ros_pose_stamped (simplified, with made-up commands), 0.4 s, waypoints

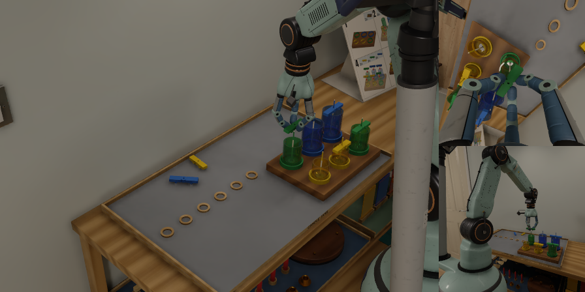R 393 -103 164, 0 0 -100, 100 2 0, 17, tips 0 -21 147, 13 8 145, -12 7 146. Base. Camera -315 882 948, 57 -58 -58, -72 -70 -1
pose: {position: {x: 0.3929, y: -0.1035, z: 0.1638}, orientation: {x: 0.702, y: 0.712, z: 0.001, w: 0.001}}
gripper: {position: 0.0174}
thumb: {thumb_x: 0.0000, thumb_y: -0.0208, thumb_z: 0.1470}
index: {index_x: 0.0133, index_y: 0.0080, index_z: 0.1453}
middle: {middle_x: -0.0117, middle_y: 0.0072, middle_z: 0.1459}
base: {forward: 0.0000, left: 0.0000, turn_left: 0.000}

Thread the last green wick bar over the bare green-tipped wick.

pose: {position: {x: 0.3939, y: -0.1064, z: 0.1639}, orientation: {x: 0.703, y: 0.711, z: 0.000, w: 0.004}}
gripper: {position: 0.0025}
thumb: {thumb_x: 0.0000, thumb_y: -0.0165, thumb_z: 0.1449}
index: {index_x: 0.0138, index_y: 0.0056, index_z: 0.1450}
middle: {middle_x: -0.0116, middle_y: 0.0039, middle_z: 0.1451}
base: {forward: 0.0004, left: -0.0005, turn_left: 0.000}
